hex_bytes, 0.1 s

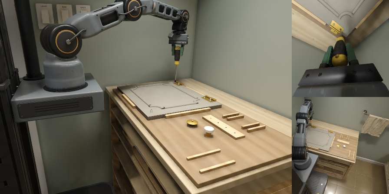R 177 160 1178, -1 100 -1, -94 -1 34, 33. Base. Camera 362, 0 33 94, 100 -1 0

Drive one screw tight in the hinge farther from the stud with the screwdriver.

7FC7FA8008067FF826FCA800800800
